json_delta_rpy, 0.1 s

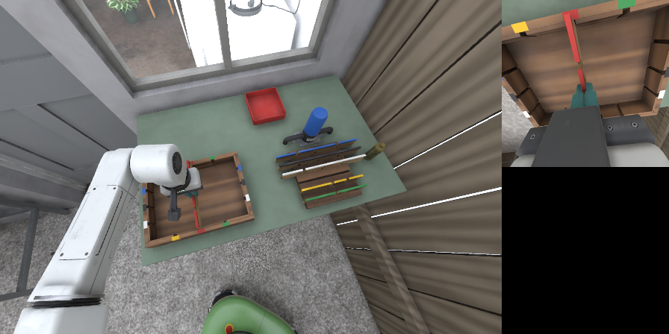R 546 449 83, 0 0 -100, 67 -75 0, 5. Base. Head 27 67. Camera 494 221 645, 34 17 -92, 45 -89 0

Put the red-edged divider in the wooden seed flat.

{"arm": {"position": {"x": -0.1, "y": 0.1, "z": -2.2}, "grip": 0.00}}
